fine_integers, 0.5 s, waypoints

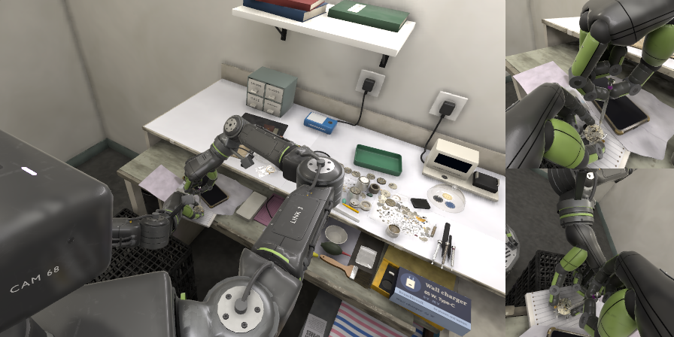R 506 -212 892, 0 12 -99, -23 97 11, 0, tips 17 38 105, 19 53 108, 7 45 63, -11 43 56, -22 42 51. L 498 -205 835, 26 -65 -72, -96 -27 -10, 13, tips 16 -27 124, 15 -65 125, 7 -43 70, -10 -41 62, -21 -39 57. Camera -110 -171 1544, 71 -23 -67, -25 -97 7
50554,-21243,89215,-3555,31031,1796,0,1720,3790,10532,1940,5258,10799,655,4465,6289,-1053,4305,5578,-2215,4227,5066,49775,-20464,83479,20431,-16185,9192,1261,1589,-2657,12431,1545,-6503,12545,684,-4333,7002,-960,-4083,6210,-2138,-3941,5653

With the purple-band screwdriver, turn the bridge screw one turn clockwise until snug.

50630,-21253,89190,-2084,31078,1738,5,1787,4260,10293,2036,4749,10492,655,4469,6284,-1075,4333,5572,-2175,4226,5056,49770,-20498,83447,20431,-16195,9196,0,1536,-2956,12374,1587,-6119,12459,679,-4332,6990,-964,-4091,6185,-2114,-3938,5692
